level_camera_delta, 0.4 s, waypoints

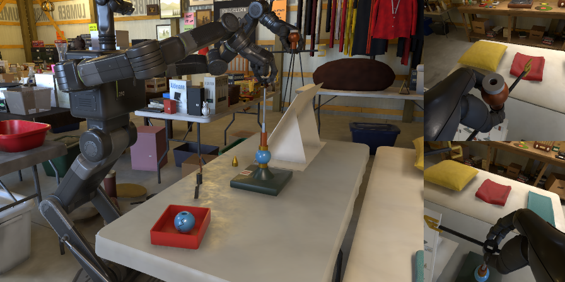R 185 115 1199, 21 90 38, 88 0 -47, 20, tips 15 27 124, 24 62 126, 6 62 125, -10 43 56, -22 42 51. L 314 23 1360, 9 85 -52, -99 0 -17, 20, tips 15 -28 124, 24 -63 125, 6 -64 126, -10 -43 56, -22 -42 51. Base. Camera 510, 0 27 96, 100 1 0

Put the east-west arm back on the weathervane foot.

R502623497497499501485t502523493i498488496m500490496r500500500l500500500 L500499500500500500485t501479493i497512496m499511495r500501500l501500500 B500500500
